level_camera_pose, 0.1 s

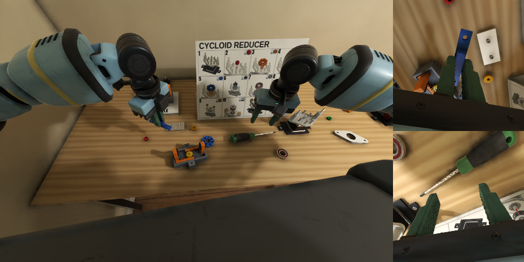R 244 377 307, 0 100 0, -98 0 19, 56. L -126 345 280, 0 100 0, 45 1 89, 11. Base. Camera 467, 0 82 57, 100 0 0
R561594327500600500402500519056 L468586320500600500545501589011 B500500500

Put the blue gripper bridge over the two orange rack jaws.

L479586312499600499570501571000
